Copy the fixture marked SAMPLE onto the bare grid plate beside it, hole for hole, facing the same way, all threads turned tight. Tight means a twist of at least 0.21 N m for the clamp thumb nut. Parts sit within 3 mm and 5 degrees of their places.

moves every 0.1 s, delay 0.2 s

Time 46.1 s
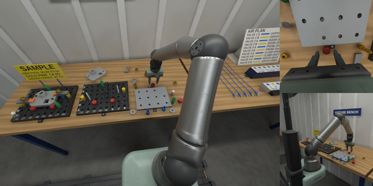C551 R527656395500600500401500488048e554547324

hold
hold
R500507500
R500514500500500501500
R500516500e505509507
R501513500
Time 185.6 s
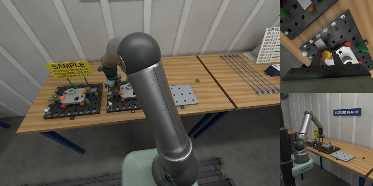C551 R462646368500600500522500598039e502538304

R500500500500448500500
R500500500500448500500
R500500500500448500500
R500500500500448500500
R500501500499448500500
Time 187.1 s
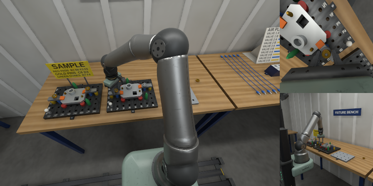C551 R462646367500600500468500405039e523542319

R500500500500449500500
R501500501500457500500
R500500500500467500462
R500500500500482500500
R499501500500498500500
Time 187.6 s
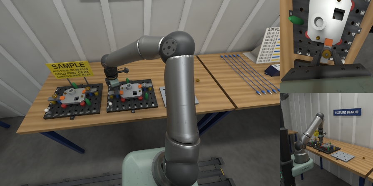C551 R462646367500600500552500414029e530546325

R499501500500514500500
R499501500500528500500
R499501500500540500500
R499501500500549500500
R499501500500553500500
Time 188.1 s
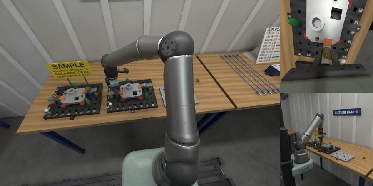C551 R462646367500600500520500402029e527544322

R499501500500553500500e488494491
R499501500500553500500
R499501501500554500500
R499501501500554500500
R499501501500553500500
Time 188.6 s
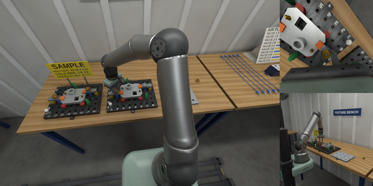C551 R462646368500600500427500432029e520540317

R499501501500553500500
R499501501500554500500
R500501500500554500500
R500500499500554500500e490498492
R499500499500554500500
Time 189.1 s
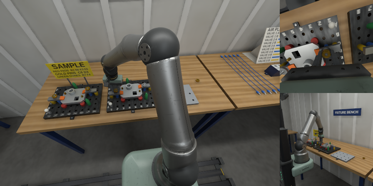C551 R462646368500600500406500535028e512538311

R499500500500554500500
R499500500500554500500
R499500500501553500500
R500500501501545500500
R500500500500535500500
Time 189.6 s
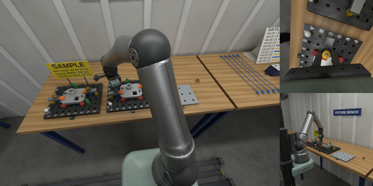C551 R462646367500600500470500595029e506537306

R500500500500520500500
R500500500500507500500
hold
hold
R501500500500521500500
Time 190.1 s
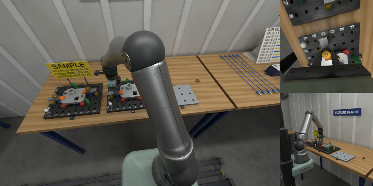C551 R462646367500600500502500600029e504537305

R501500500500537500500
R499500500500526500500
hold
R500500500500503500500
hold
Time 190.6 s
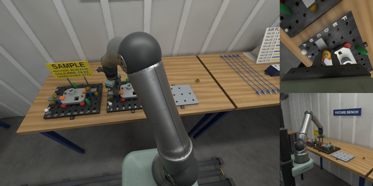C551 R462646367500600500536500593028e502538303

hold
R500500500500501500510
R500500500500501500509
hold
hold
R500498500
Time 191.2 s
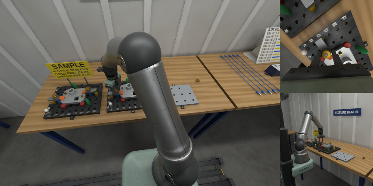C551 R462646367500600500537500593037e502538303

R502487501
R507475502500499500500
R523469506500492500500
R541471512500484500511
R554484515500479500500
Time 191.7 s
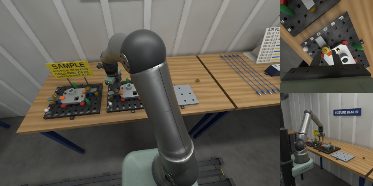C551 R467637369500600500532500595037e506534301

R559499516500477500500
R561505517500477500500
R561505517500477500500e527499510
R561505518500477500500
R562505518500477499500
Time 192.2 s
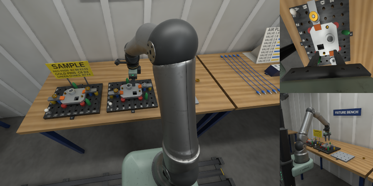C551 R499635378500600500490500599048e521531302

R561505517500477499500
R561505517500477500500
R562506517500477500500
R562505517500477500500
R561505517500477500500
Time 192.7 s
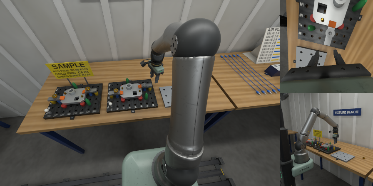C551 R537638388500600500444500583048e535533309

R561505517500476499500
R561505517500477499500
R561506517500477500500
R562506518501477500500
R562505517501477500500
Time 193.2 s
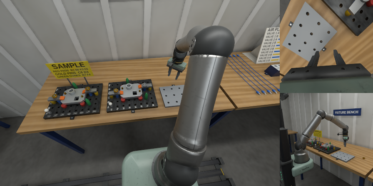C551 R568640397500600500416500554048e552541318

R561505517500477500500e538526513
R562506518500477499500
R562506517501477499500
R559508517501477500500
R553520515500479500500
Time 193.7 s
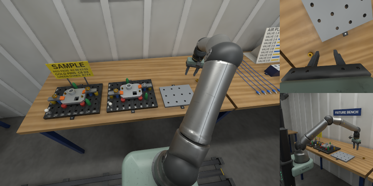C551 R602643406500600500401500513048e572557326

R543533512500483500500
R524534507501491499500
R508528503501497499500
R500515501
R500506501
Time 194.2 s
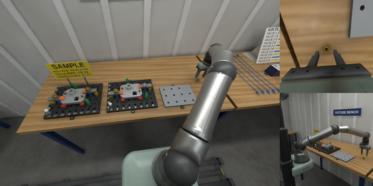C551 R621658412500600500401500487048e583577333

hold
hold
hold
R499507499500501500500
R499514499499501500500
R499515499
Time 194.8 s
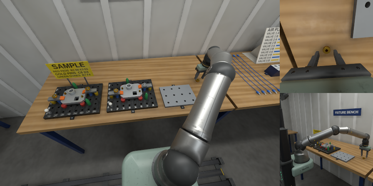C551 R621659412500600500401500488048e583578333

R500512500
R500507500
R500504500500500500460
R500501500500500500460
R500500500500500500463
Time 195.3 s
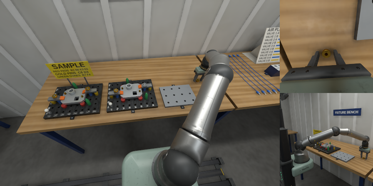C551 R621666411500600499401500488048e583581334

hold
R500498500
R499488500
R496477499500499500500
R486467496500492500500
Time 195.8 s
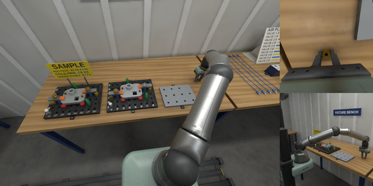C551 R621664411500600499401500488029e583579333

R475464493500483500500
R463470491500472500500
R455480489500463500500
R450486487500459500500
R448488486499458500500
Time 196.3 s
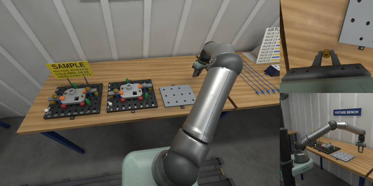C551 R602648407500600500418501442029e577561326

R446490486499459501500
R446490487500459501500e491479484
R447489486500459500500e491482485
R447489486499459500500
R446490487499459500500
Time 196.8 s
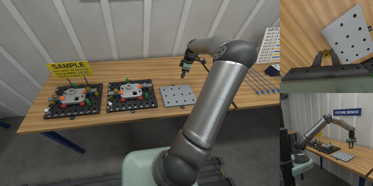C551 R575642400501600500477500403029e570547317

R447490487500459501500
R447490486500459501500
R447489486500459500500
R446489487500459500500
R446490487500459500500
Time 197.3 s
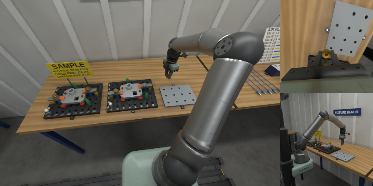C551 R545636392501600500554500416029e563540312

R447490486500459500500
R448492486499460501500
R454501488499463501500
R463511491500470500500
R478517495500483500500
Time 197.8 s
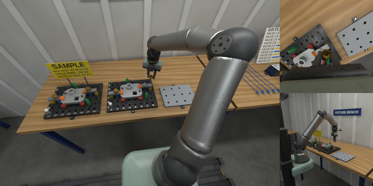C551 R515634384500600500599500484029e558539312

R492518498
R499513500
R499506500
R499502499500500500500
hold
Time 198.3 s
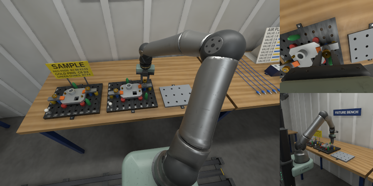C551 R510640383500600500600500493029e557542317

R500500500
hold
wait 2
R501503500e504503502
R501507500
R501510500
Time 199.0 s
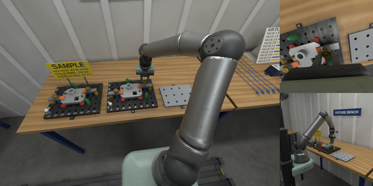C551 R510641383500600500600500493029e558542317

R500510500
R500506500
R500502500
hold
hold
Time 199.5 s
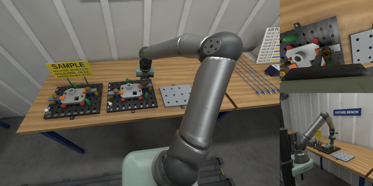C551 R510645383500600500600500493029e558544319

R500500500500514500500
R500500500500529500500
R500500500500541500500
R500500500500549500500
R501500500500552500500
R501500500500553500500
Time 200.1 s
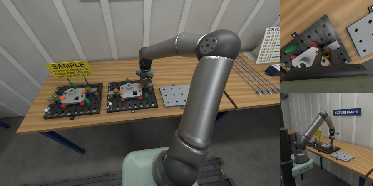C551 R510645383500600500585500447029e552541317

R501500500500554500500
R501500500500554500500
R501500500500553500500
R501500500500553499500
R501500500500553499500
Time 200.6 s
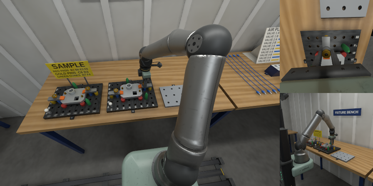C551 R510645383500600500498500400029e543537314

R501500500500554500500
R501500500500554500500
R501500500500553499500
R501500500500553499500
R501500500500553500500
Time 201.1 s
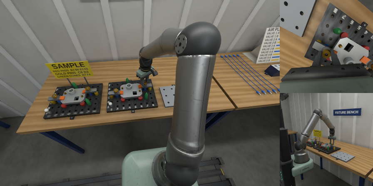C551 R510645383500600500413500450029e534536312

R501500499500553500500e490499498
R501500499500553500500
R501500499500553500500
R501500499499554500500
R501500499499554500500
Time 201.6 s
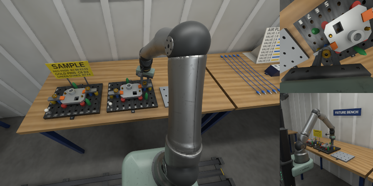C551 R511645383500600500413500549029e528535310

R500500499500553500500
R500500499500553499500
R500500499500553500500
R500500500500553500500
R500500500499553500500
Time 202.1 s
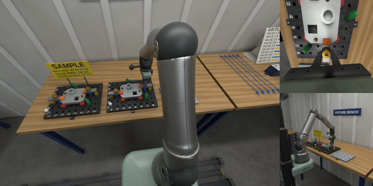C551 R511645383500600500497500600029e520535309

R500500500500553500500
R500500500500552500500
R500500500499544500500
R500500500500534500500
R500500500500519500500
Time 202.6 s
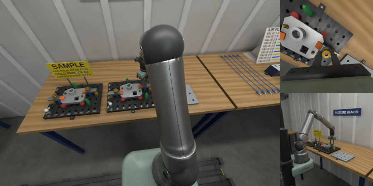C551 R511645383500600501583500556029e512536308

hold
hold
R500500500500500500510
R500500500500497500509
R500501500500485500500
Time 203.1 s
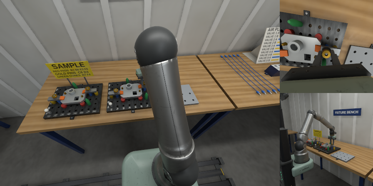C551 R510645383500600500594500535037e511536307

R500501500500472500500
R500500500500459500500e515497503
R500500500500450500500
R501500500500447500500
R500500500500446500500
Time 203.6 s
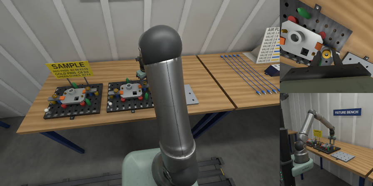C551 R510645383500600500565500576038e517536309

R500499500500445500500
R500499500500446500500
R500500500500446500500
R500500500500446500500
R500500500499446500500
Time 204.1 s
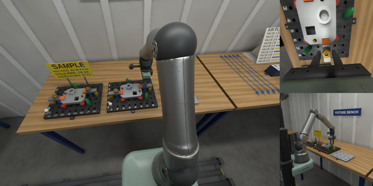C551 R511645383500600500457500590038e524535310

R500500500499446500500
R500501501500446500500
R500500500500445500500
R500500500500446500500
R500500500500446500500
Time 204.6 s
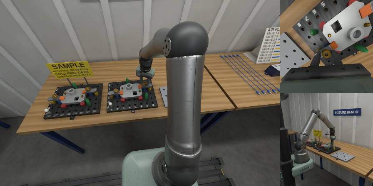C551 R511645383500600500402500518038e531535312

R500500500500446500500
R500500500500446500500e517503504
R500500500500446500500
R500500500500445500500
R500500500500445500500
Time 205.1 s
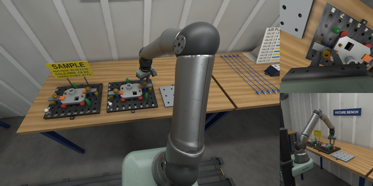C551 R511645383500600500435500424038e539537314

R501500500500446500500
R500500500500446500500
R500500500500446500500
R500500500500446500500
R500501500500446500500
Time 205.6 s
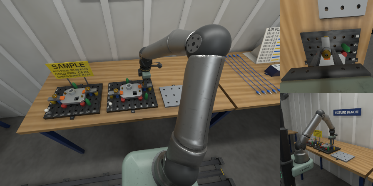C551 R511645383500600500535500406038e548539316

R500501500500446500500
R500500500500447500500e521511507
R500500500500455500500
R500500500500466500462
R499500500500482500500
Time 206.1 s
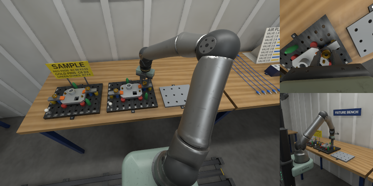C551 R511645383500600500598500480038e558544319

R501500500500497500500
R501500500500514500500
R501500500500529500500
R501500500500542500500
R500500500500550500500
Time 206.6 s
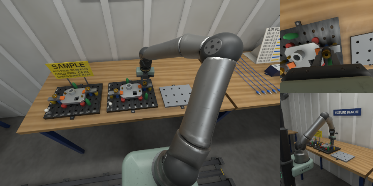C551 R511645383500600501599500489029e557543319

R500500500500554500500
R500500500500555500500
R500500500500554500500
R500500500500554500500
R500500500500554500500
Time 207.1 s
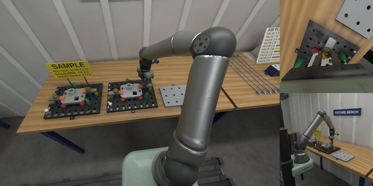C551 R511645383500600500546500411029e547539316

R500500500500554500500
R500500500500554500500
R500500500500554500500
R500500500500554500500
R500500500500555500500
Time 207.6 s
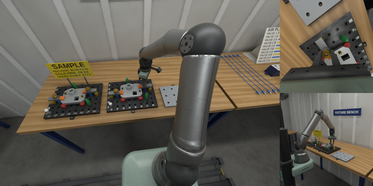C551 R511645383500600500446500416029e538536313

R500500501500555500500
R500500501500554500500
R501500501500554500500
R501500501500554500500e490499498
R501500501500554500500
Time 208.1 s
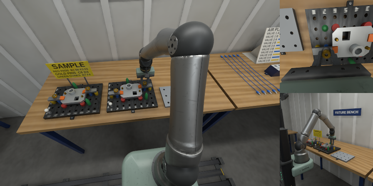C551 R510645383500600500400500505029e530535312

R501500501500554500500
R501500501500554499500
R501500501500554499500
R501500500500555500500
R501500500500555500500
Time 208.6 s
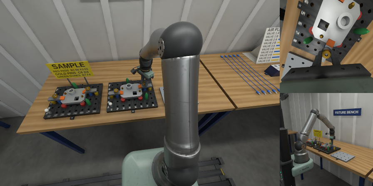C551 R510645383500600500454500589029e523535310

R501500500500554499500
R501500500500554499500
R501500500500554500500
R501500500500553500500
R501500500500545500500
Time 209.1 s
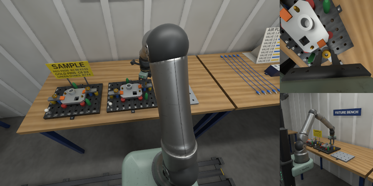C551 R510645383499600500555500584029e515536308

R501500500500534500500e494502499
R501500500499519500500
hold
R501500500500501500500
hold
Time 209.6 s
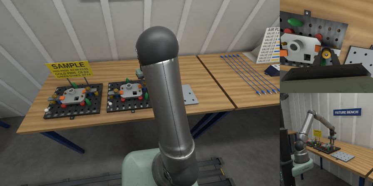C551 R510645383500600500594500535029e512537308

hold
R501500500500499500510
R501500500500496500500
R500500500500484500500
R499500500500471500500
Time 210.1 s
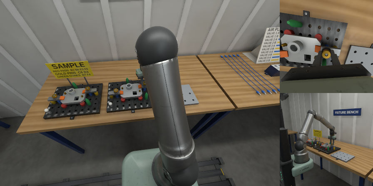C551 R511645383500600500594500535039e512536308

R500500500500459500500
R500500500500450500500
R500500500500446500500
R500500500500446500500
R500500500500446500500
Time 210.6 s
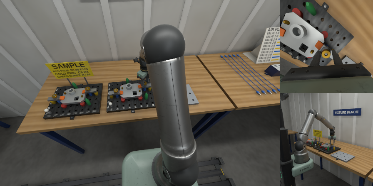C551 R511645383500600500548500588039e518536309

R500500500500446500500
R500500500500446500500
R500500500500446500500
R500500500500446500500
R500500500499446500500
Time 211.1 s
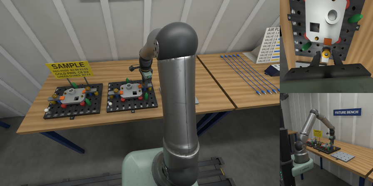C551 R511645383500600500448500585039e525535310

R500500500499446500500
R500500500500445500500e517501504
R500500500500446500500
R500500500500446500500
R500500500500446500500
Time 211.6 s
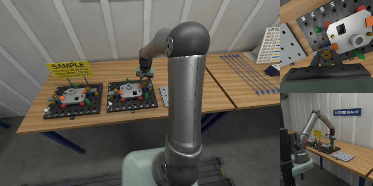C551 R511645383500600500400500497039e533536312

R500500499500446500500
R500501500499446500500
R500501500499446500500
R500500500500446500500
R500500500500446500500
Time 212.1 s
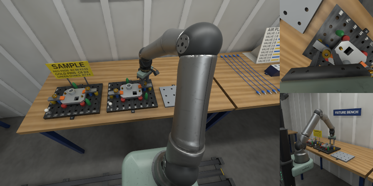C551 R511646383501600499453500412039e541537314

R500500500500445500500
R500500500500445501500
R500500500500446501500e520507505
R500500500500446500500
R500500500500446500500
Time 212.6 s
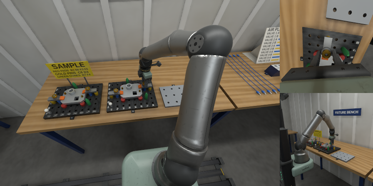C551 R511646383500600500562500422039e550540317

R500500500500448500500
R500500501500456500500
R500500500500466500461
R500500500500481500500
R501501500500497500500
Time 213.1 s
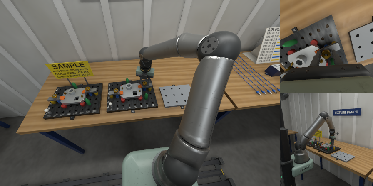C551 R511645384500600500600500493039e558544319

R501501500500514500500
R501501500500529500500
R500501500500542500500
R500501500500551500500
R500501500500554500500
